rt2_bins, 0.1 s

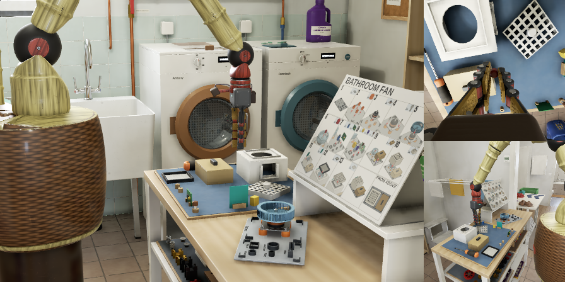R 598 -206 148, 1 1 -100, -50 -87 -1, 13. Base. Camera -640 -1631 616, 60 76 -24, 78 -62 0

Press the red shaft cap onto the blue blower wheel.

0 119 111 126 128 128 128 241 128 128 128
